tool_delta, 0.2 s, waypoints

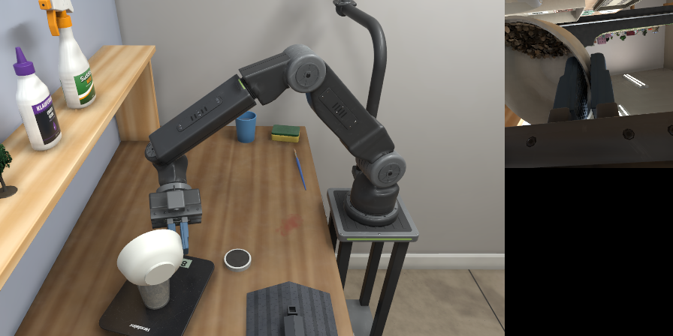R -134 536 546, 18 48 -86, 97 5 23, 8. Camera 698, 0 55 83, 100 0 0

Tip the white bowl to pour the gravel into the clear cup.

R502499497499493502492
